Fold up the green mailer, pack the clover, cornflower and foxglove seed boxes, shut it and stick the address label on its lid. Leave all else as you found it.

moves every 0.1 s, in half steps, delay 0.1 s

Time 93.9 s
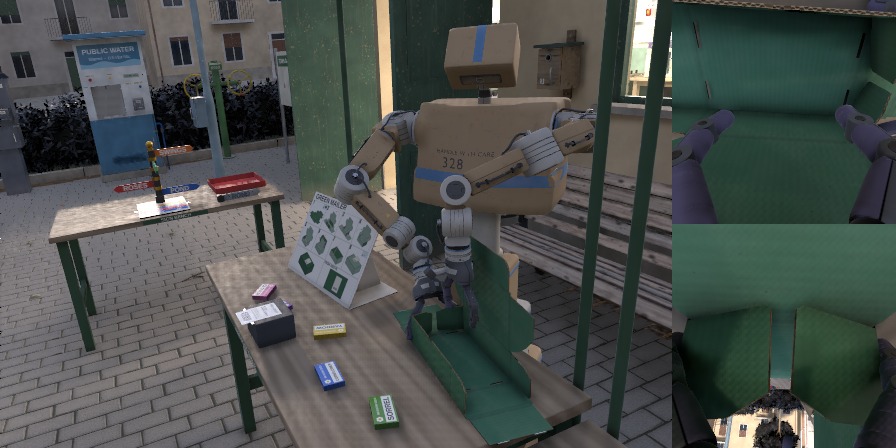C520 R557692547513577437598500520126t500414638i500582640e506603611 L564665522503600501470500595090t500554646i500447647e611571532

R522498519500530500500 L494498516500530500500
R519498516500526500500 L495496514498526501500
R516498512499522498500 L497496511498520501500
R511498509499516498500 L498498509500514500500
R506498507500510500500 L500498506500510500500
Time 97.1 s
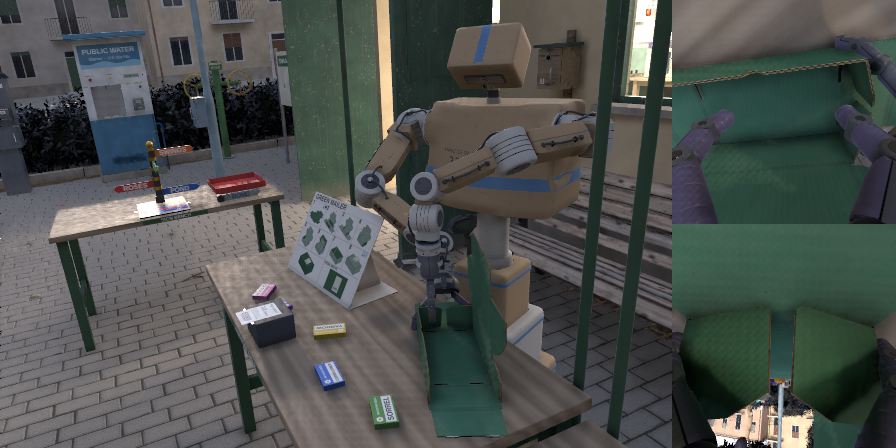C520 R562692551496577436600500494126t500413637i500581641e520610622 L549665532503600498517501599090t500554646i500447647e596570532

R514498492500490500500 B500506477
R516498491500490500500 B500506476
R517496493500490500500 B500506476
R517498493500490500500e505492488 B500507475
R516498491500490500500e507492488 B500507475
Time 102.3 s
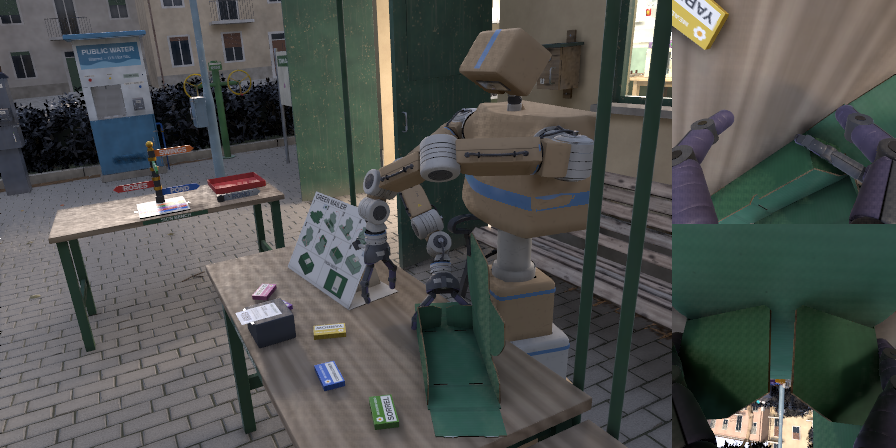C520 R562692551496577436600500493126t500413637i500582641e549607640 L519670565502600497569501572090t500554646i500447647e558572539

Re486514504 L502534501e499532504
Re486514504 L502532499e499532504
Re488512503 L502528499e499528504
Re492510502 L504522501e499522504
R502498499e496506501 L502512501e500512506
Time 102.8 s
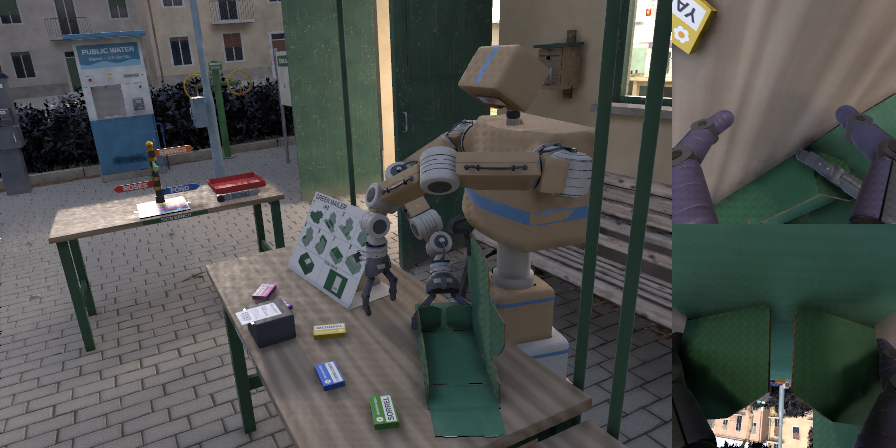C520 R562692551496577436600500493126t500413637i500582641e545610641 L519679565502600497569501572090t500554646i500447647e558580540

Le499506504
hold
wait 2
B500500499
R504500501500498500500 L506498498500498500500 B501502496
R509500502500496500500 L509498495500496500500 B501504492
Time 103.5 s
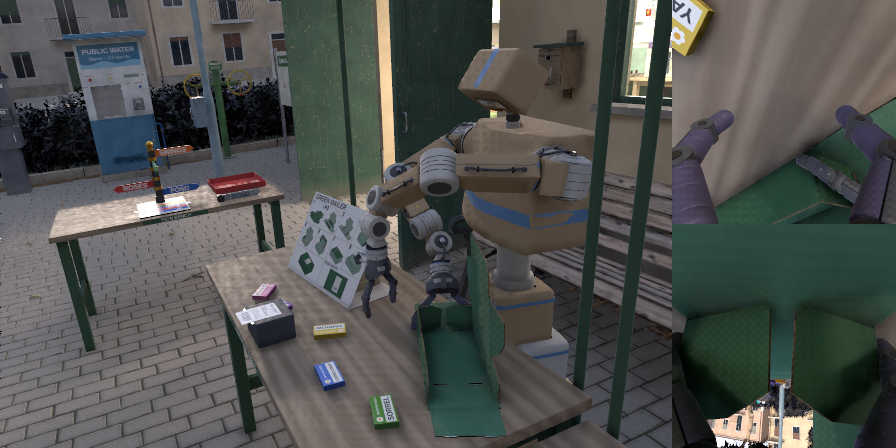C520 R562692551496577436600500493126t500413637i500581641e545611641 L519680565502600497570501572090t500554646i500447647e557581540

R511500501500494500500 L511498493500496500500 B501505489
R515498500500494500500 L514498490500494500500 B502506486
R518498504500492500500 L516498489500492500500 B503508482
R519498503500492500500 L516498489500492500500 B503510480
R519498503500492500500 L516498489500492500500 B503510479
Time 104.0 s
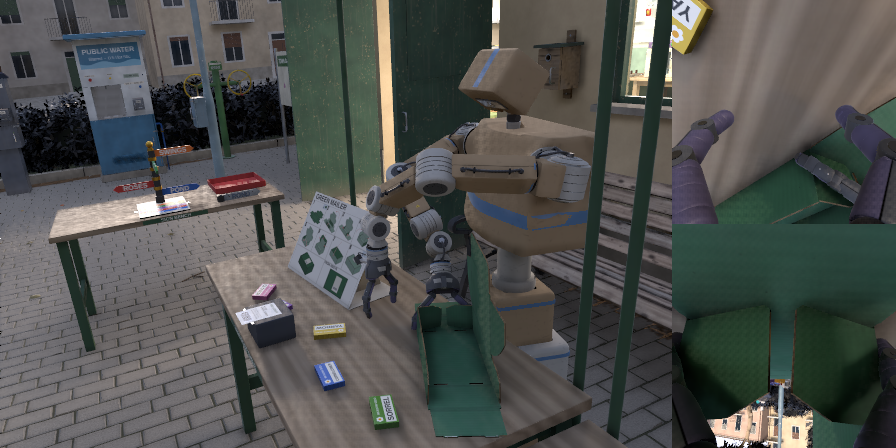C520 R562692551496577436600500494126t500413637i500581641e546611641 L519680565502600497569501572090t500554646i500447647e554580537

R521498501500490500500 L518496489500490500500 B503510478
R519498503500490500500 L518496489500490500500 B503510478
R519498503500492500500 L516498489500492500500 B503510479
R517498502500492500500 L514498490500492500500 B503509481
R515498500500492500500 L512498492500494500500 B503507484
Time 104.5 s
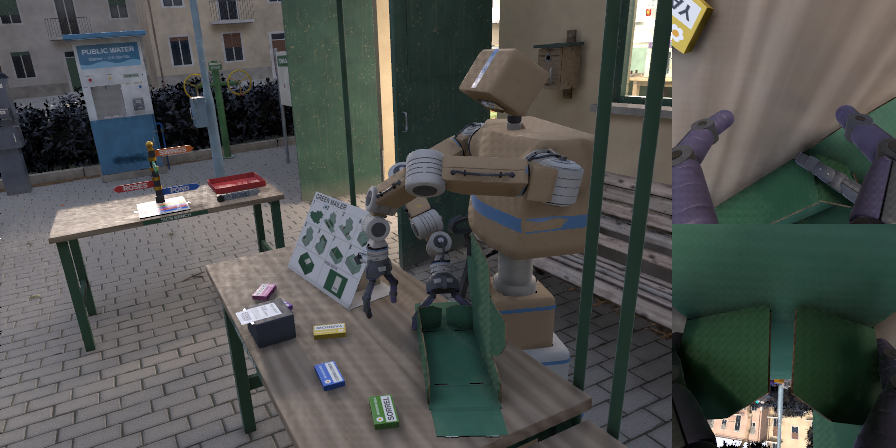C520 R562692551496577436600500494126t500413637i500582641e548611642 L519680565502600497569501572090t500554646i500447647e548579532

R513498501 L511496495500494500500 B502506487
R509498502500496500500 L509496495 B501504490
R507498502 B501503494
hold
hold
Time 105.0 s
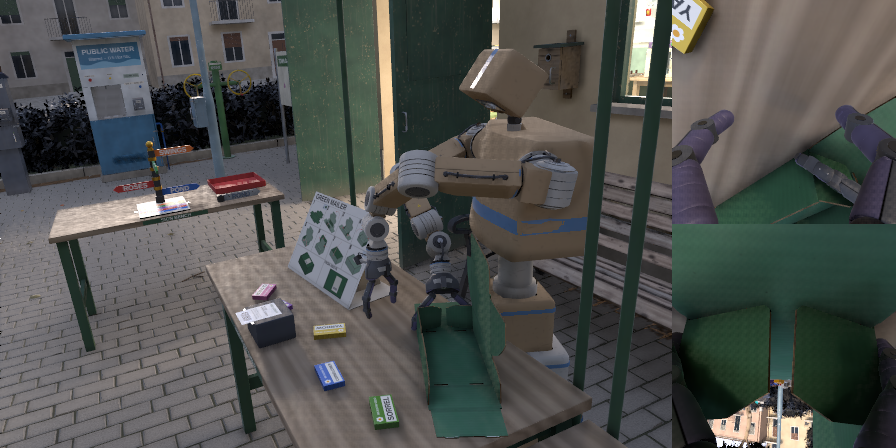C520 R562692551496577436600500494126t500413637i500581641e549610642 L519680565502600497569501572090t500554646i500447647e544578530

hold
hold
L499498502501498502500
L484498509502496508500
L462496519505490517500
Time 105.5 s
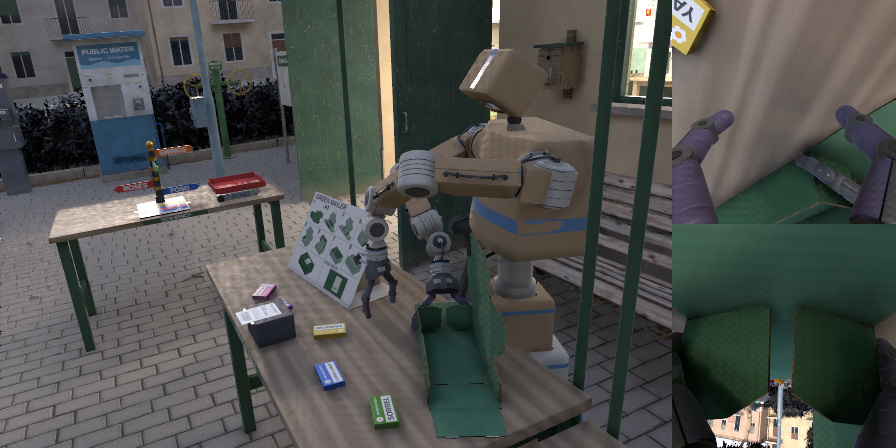C520 R562692551496577436600500494126t500413637i500582641e549611642 L518680565501600497569501573090t500554646i500447647e544578530

L439494529507484527500e497520505
L416490533511476539500e497530503
Ri500488505 L400484529513468546500e496538501
L384474521514458552500e499540504
L376464503515450556500e500540506
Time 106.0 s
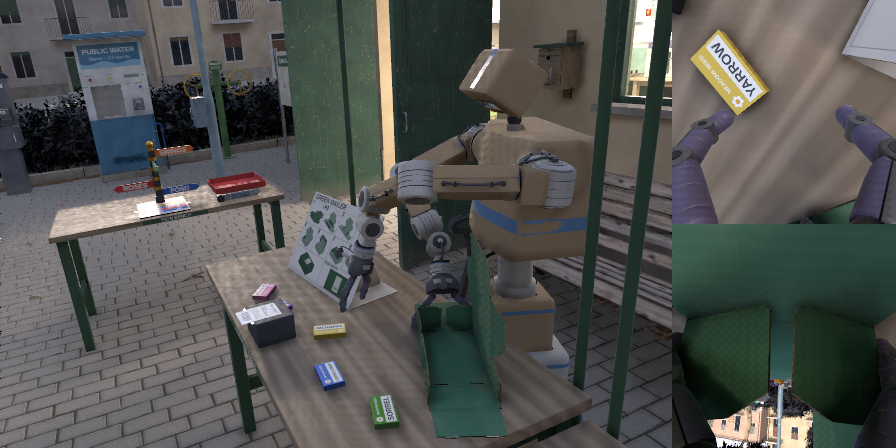C520 R562692551496577436600500494126t500413637i500582641e549611642 L497678572471596502550513586090t500554646i500447647e543584531

L374454480512442561500e501546504
L385448450511434561500e503552503
L403452419506430559500e505556503
L426454389501426556500e505550503
L455460365494422553500e508552506
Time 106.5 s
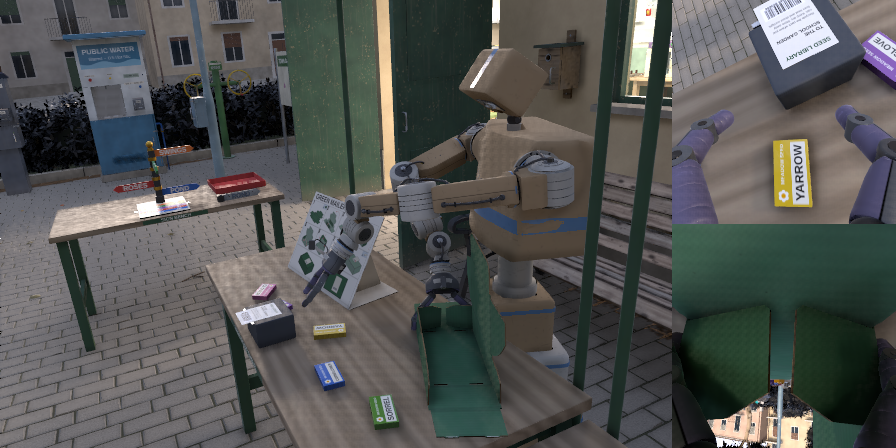C520 R562692551496577436600500494126t500413637i500582641e549610642 L468667563434573485496516599090t500554646i500447647e544595532

L487466354488424549500e512552507
L518474354482428542500e515550508
L540480365476434533500e513546511
L556484377474440526500e513542511
L563486396472448520500e513536509
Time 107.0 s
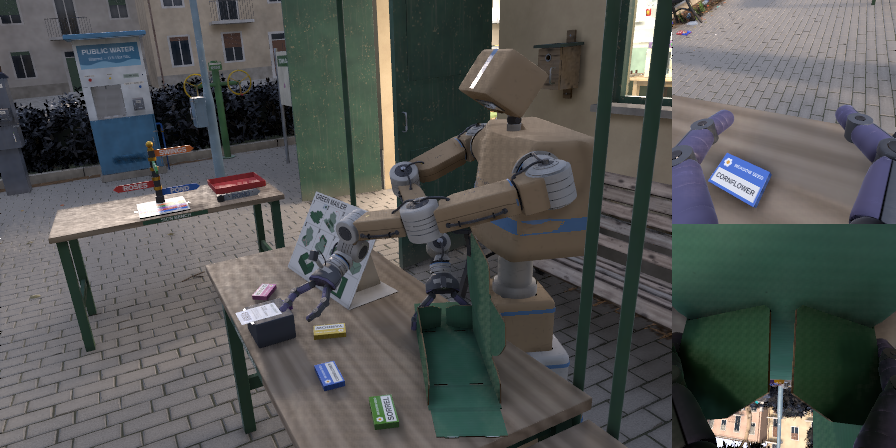C520 R562692551496577436600500494126t500413637i500582641e549611642 L467659523440538430428511568090t500554646i500447647e546607532

L561486421475460515500
L556488439478468510500
L543490461483478507500
L528492480488488503500
hold
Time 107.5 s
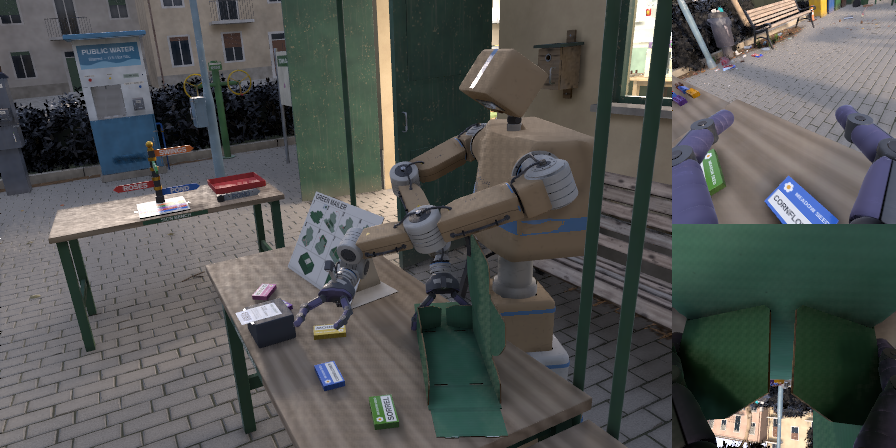C520 R562692551496577436600500494126t500413637i500582641e549611642 L479656506460519410411513543090t500554646i500447647e548613534

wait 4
L504494501
hold
L507494502
hold
hold
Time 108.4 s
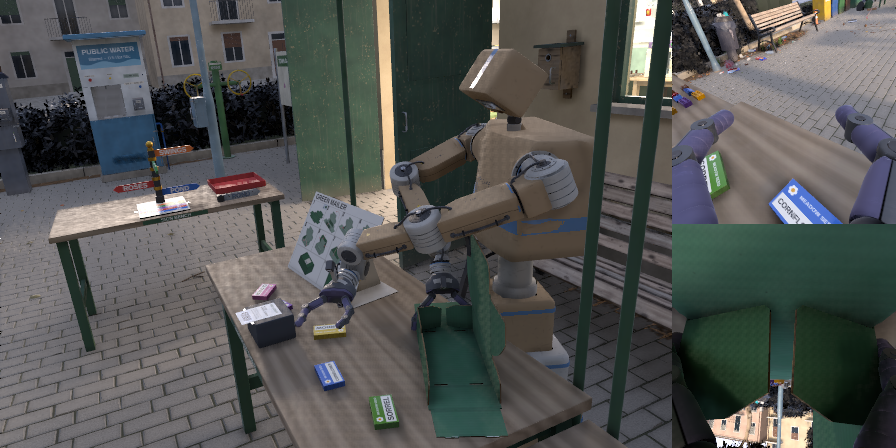C520 R562692551496577436600500494126t500413637i500582641e549610642 L480656506461518410410514542090t500554646i500447647e548613534

hold
L504496499502498501500
L505498496510492506500e498498494
Rt500509505i500489504 L506502492519486509500
L506506490530480512500e494490487
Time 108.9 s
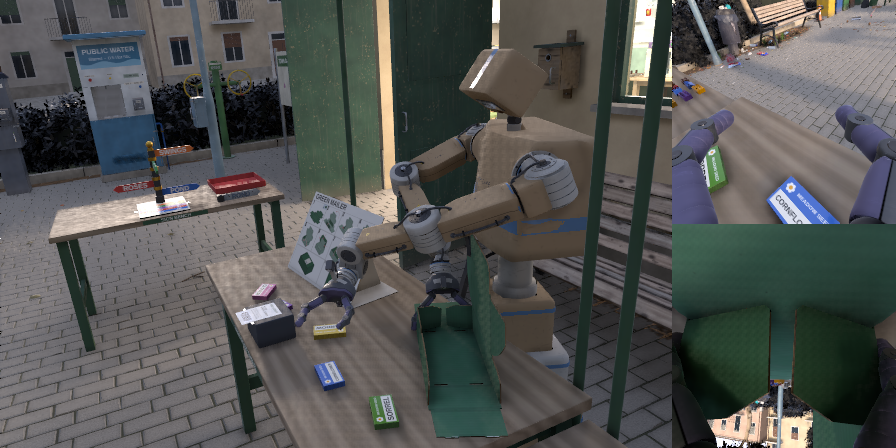C520 R562692551496577436600500494126t500413637i500582641e549610642 L480656506464521409408509539090t500554646i500447647e548613534

L506508490538472517500e492486486
L506510492547466520500e491482484
L506510492552460523500e491478482
L503510495557454526500e490476478
L499508498561448527500e491476475
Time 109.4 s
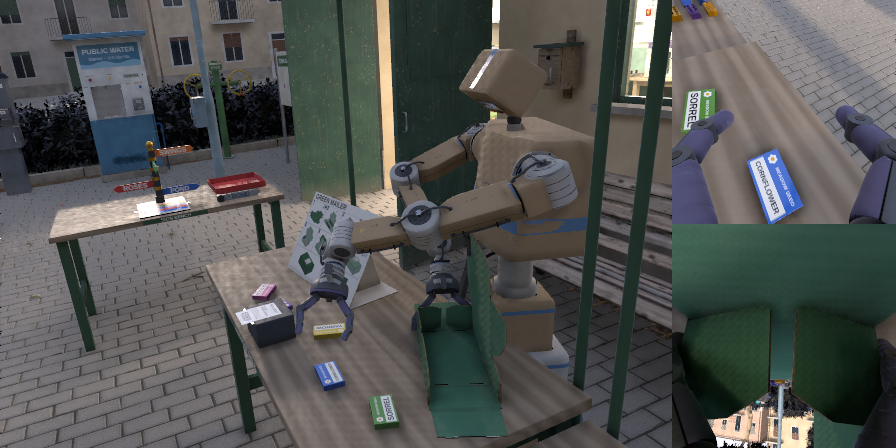C520 R562692551496577436600500494126t500414638i500582640e549611642 L481660503482548414402485513090t500554646i500447647e546609530

L498506501566444528500e490472472
L497502505564442528500e492474469
L494496508564440528500e493474467
L492494508562440522500e496478470
L491490511559442519500
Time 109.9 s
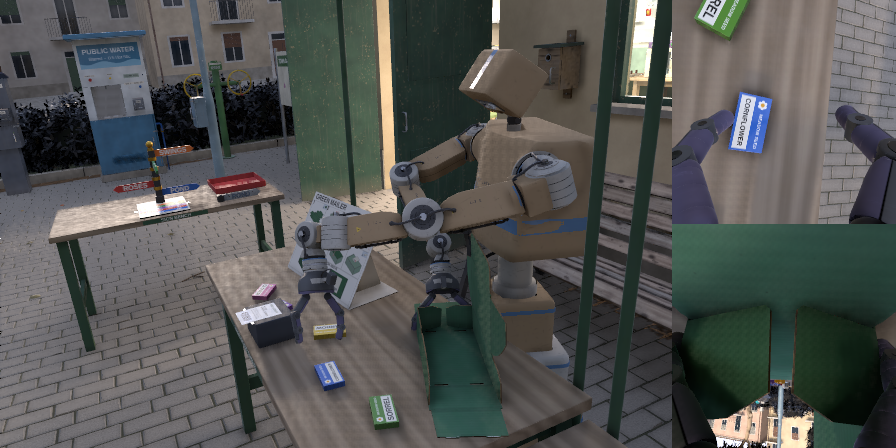C520 R562692551496577436600500494126t500414638i500582640e549611642 L479663505501589455421473445090t500554646i500447647e544603522

L493486512557444518500
L494484514550450515500e498490469
L494484510544456511500e503490474
L497484511539462508500e501490479
Rt500508504i500487505 L499484511531470506500
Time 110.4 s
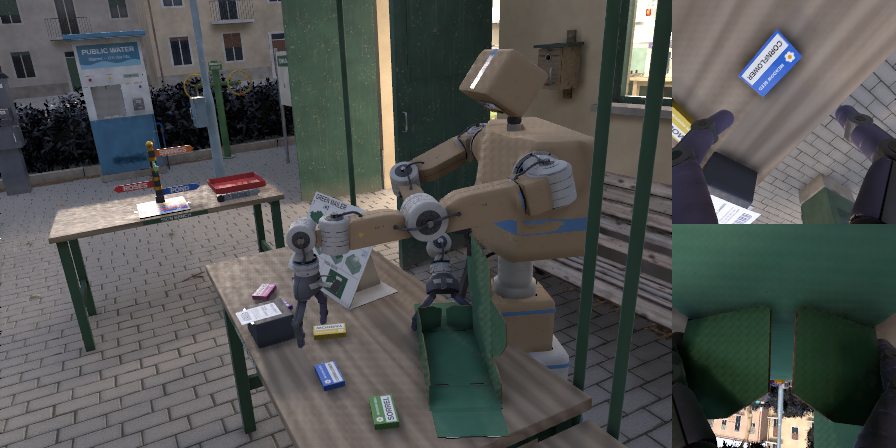C520 R562692551496577436600500494126t500414638i500582640e549611642 L475661508500600498456498410090t500554646i500447647e544598514

L502488508522478504500
L504490507513486503500
L508494506506492500500
hold
hold
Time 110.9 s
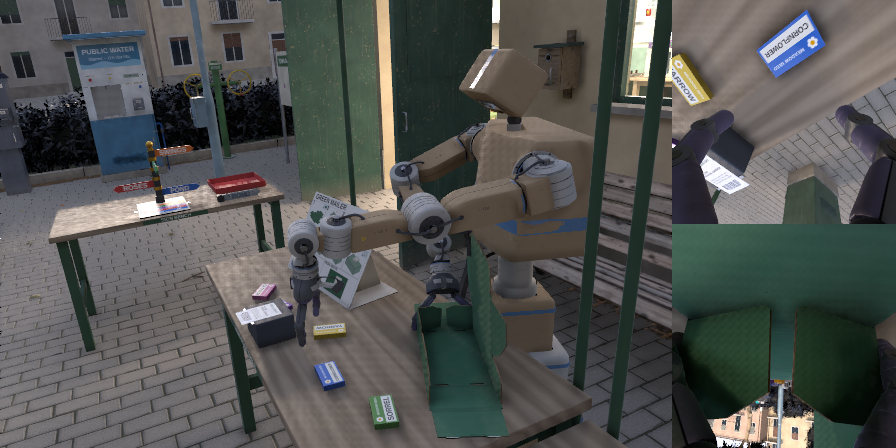C520 R562692551496577436600500494126t500414638i500582640e549611642 L474659510496599516473514405090t500554646i500447647e544598511

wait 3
L505492503504494501500
L499488504511480503500e499496498
L491480506519460503500e503506497
L487476506530440502500e503516495
L482470496542420501500e502518491
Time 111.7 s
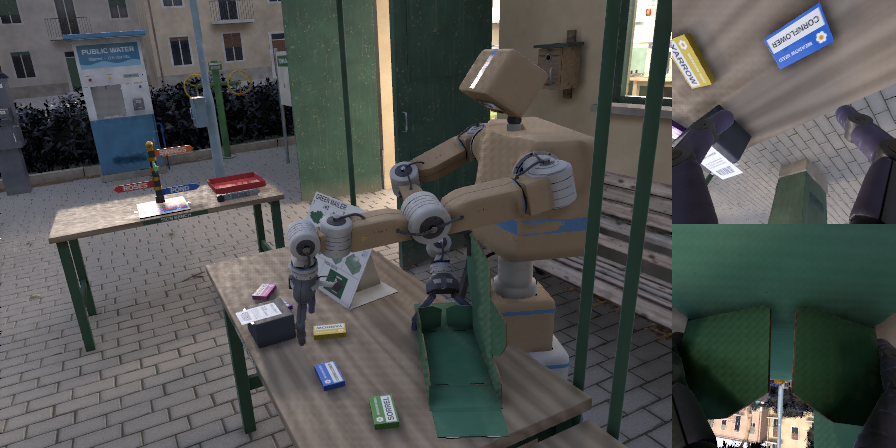C520 R562692551496577436600500494126t500414638i500582640e549611642 L471658511491597523487522403090t500554646i500447647e544598510

L483468484555402495500e505520488
L488472470567392488500e507522488
L495480458575386480500e508524483
L506490445585380471500
L518502435593380462500
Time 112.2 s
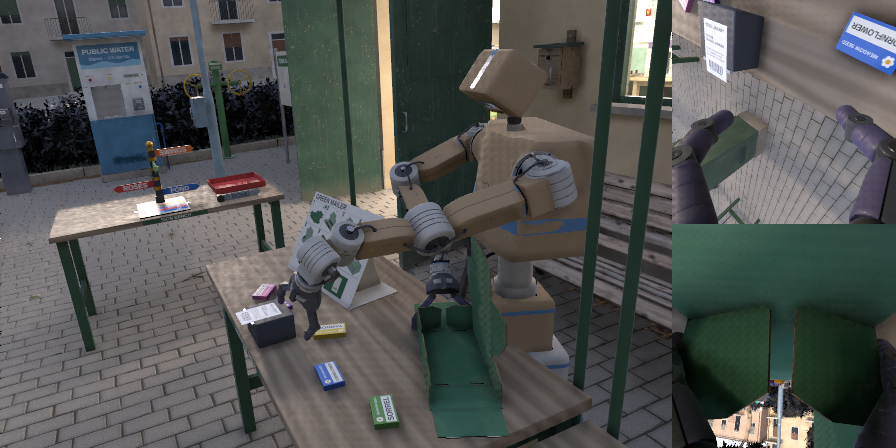C520 R562692551496577436600500494126t500414638i500582640e549611642 L466651505464578551562561451090t500554646i500447647e546604508

L531516431599386459500
L539528438597398459500
L545536446593410462500
L546536454586422464500
L542534466571440470500
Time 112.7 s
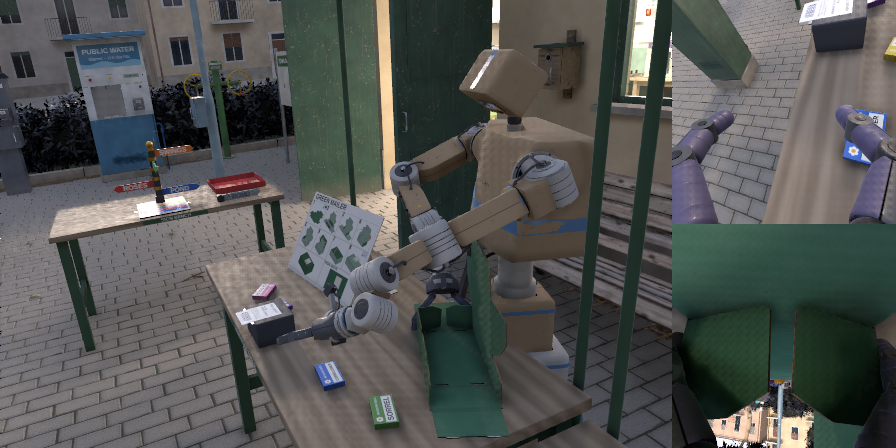C520 R562692551496577436600500494126t500414638i500582640e549611642 L471655490433551555573529562090t500554646i500447647e549613507

L535526478552458479500
L524514489532474487500
L512504497515488494500
hold
hold
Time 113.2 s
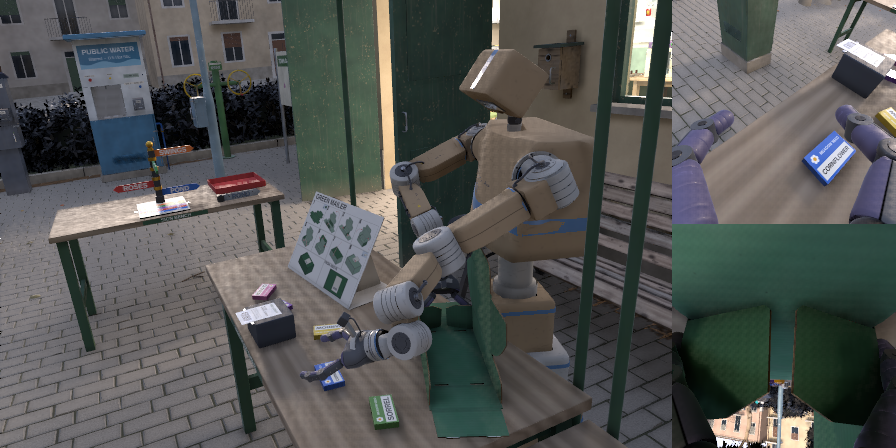C520 R562692551496577436600500494126t500414638i500582640e549611642 L478662482420539545539476589090t500554646i500447647e550617506

hold
L505496503
hold
L504496499498498499500
L502496485495492497500
L503498464492484494500
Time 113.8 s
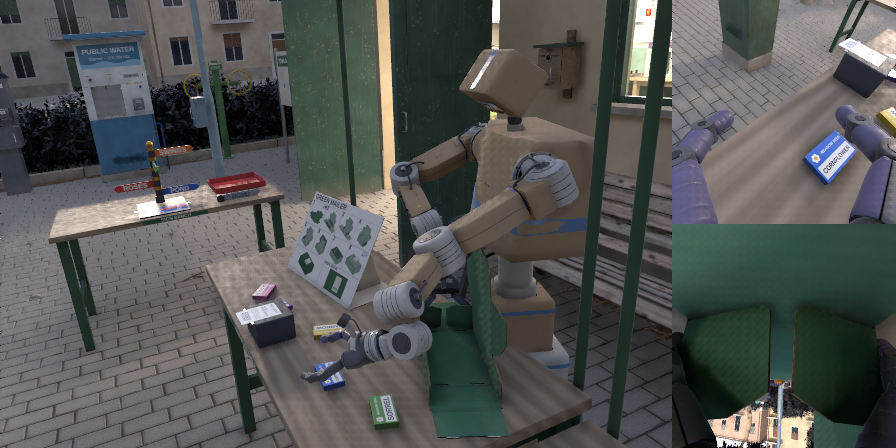C520 R562692551496577436600500494126t500414638i500582640e549611642 L478662481420540544538477590090t500554646i500447647e550617506

L508502438491474488500
Rt500507504i500486506 L516506415487462483500e490466492
L531512400487452476500e488458493
L552520395490444470500e486452495
L578530398496440462500e485450498
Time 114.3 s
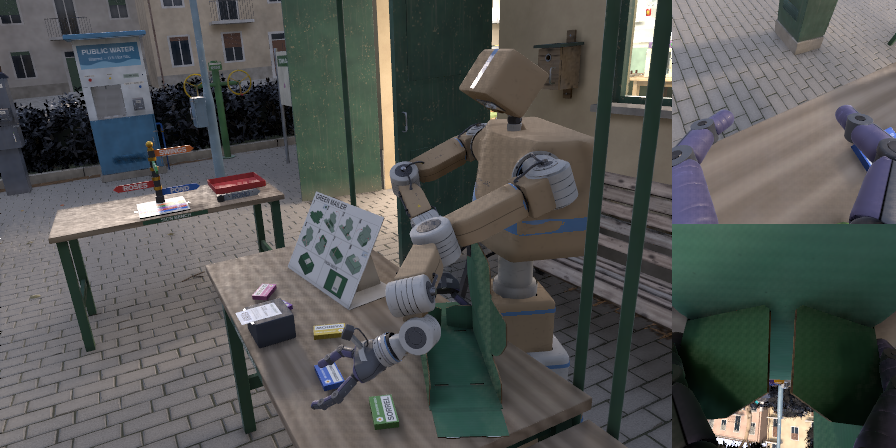C520 R562692551496577436600500494126t500413637i500581640e549610642 L483666460417555513504483598090t500554646i500447647e548610505

L605538413504436453500e489448497
L628546438512434447500e489440497
L646552475522436442500e491438496
L658552515529442440500e493440498
L656546555535450439500e497444497
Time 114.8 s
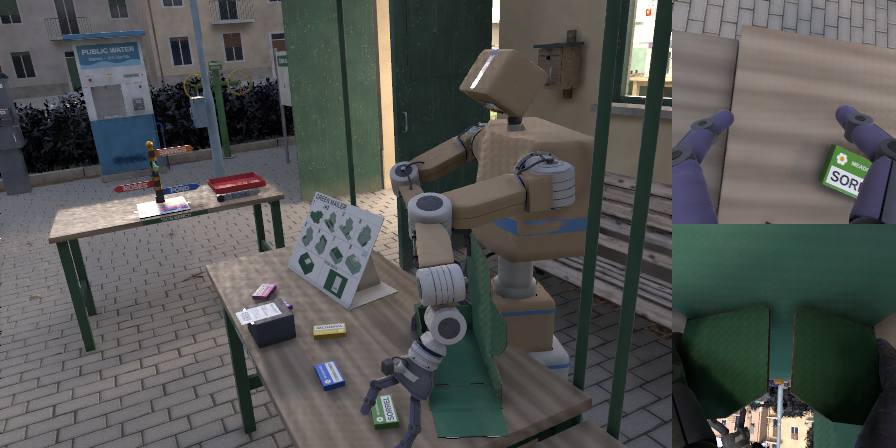C520 R562692551496577436600500494126t500413637i500581641e549611642 L514679443451586483444485582090t500554646i500447647e545597504

L643534585540458441500e499448496
L631520607543466445500e501452496
Re500500500 L613504612540476450500e503456495
L592492603536484457500e505464495
L567486579528486467500e504474493
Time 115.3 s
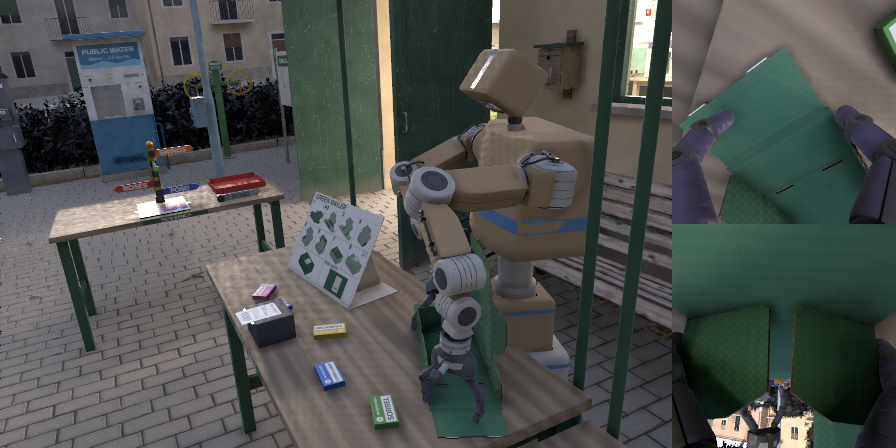C520 R562692551496577436600500494126t500413637i500581641e549610642 L549686468498600507417495556089t500553646i500447647e545583504

Rt500508504i500488505 L541484553519486478500e504480493
Rt500510505i500491503 L521486525509490487500t500507500e503488495
Rt500520510i500479508 Lt500505500e502496493
R502496501t500518509i500482507 Lt500501500
Rt500514507i500486506
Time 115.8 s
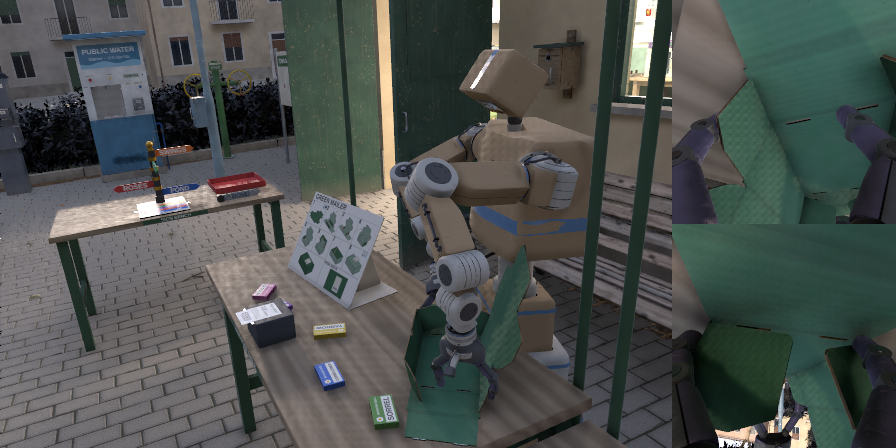C520 R562692551496577436600500494122t500426645i500565647e549611642 L557684477511598519412500548091t500555646i500447647e546578503

Rt500505502i500497502
Ri500502500 Lt500499500
Rt500502500i500504499
Rt500501500i500505498
Rt500500499i500506497 Li500501500
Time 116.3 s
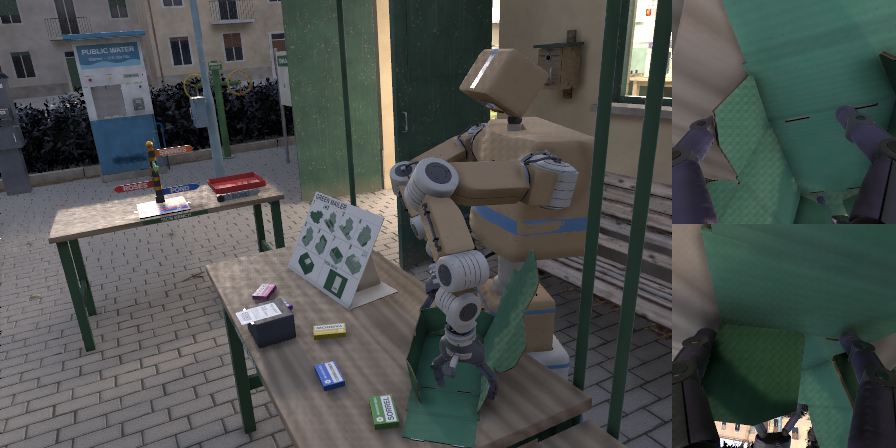C520 R562692551496577436600500494110t500432648i500559651e549610642 L557684476511598519413500549091t500554646i500446647e546578502

Ri500505498
Rt500500499i500505499
Rt500499500i500504499
Ri500503499 Lt500496500
Ri500502499 L494500502502496499500t500489496
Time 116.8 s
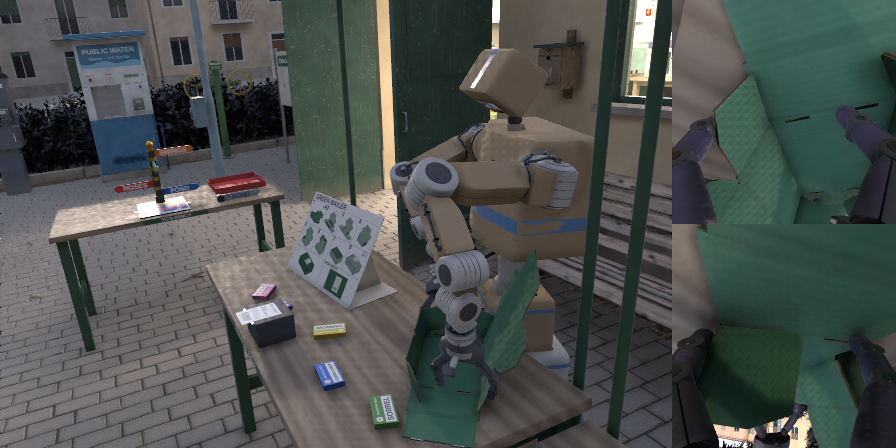C520 R562692551496577436600500494120t500430646i500567648e549611642 L557684476511598519413500549090t500553646i500447647e546578502

Ri500502499 L487502499506490498500t500489496
L482504496508486498500t500492495
L480504495508484498500t500494495
Rt500495499i500507499 L481504497508484500500t500494492
Rt500494499 L483504498506484500500
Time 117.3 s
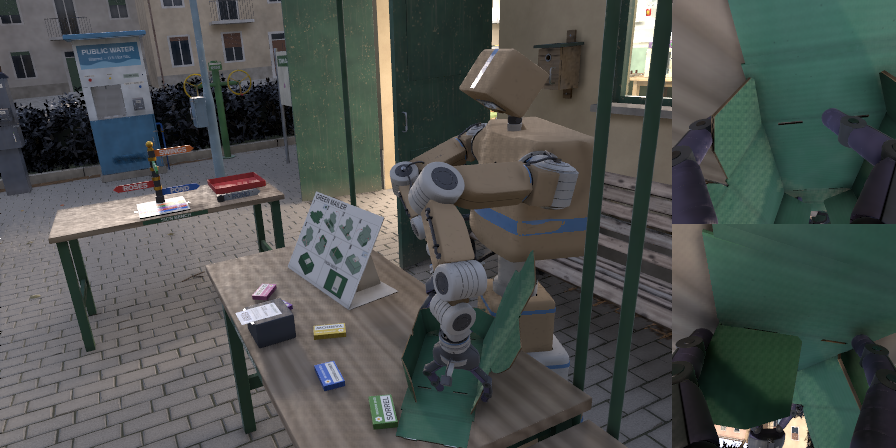C520 R562692551496577436600500494123t500429646i500569647e549611642 L553686475510596525408500539076t500539640i500446646e547579497

Rt500494498i500505499 L482504496506486498500
Rt500497499 L482504496508486498500e509516471
Rt500498499 L481504497508484498500e507524473
L482504496506484498500t500500503i500503500e508524477
Rt500501500 L482504496506484498500t500499506i500510501e512522474
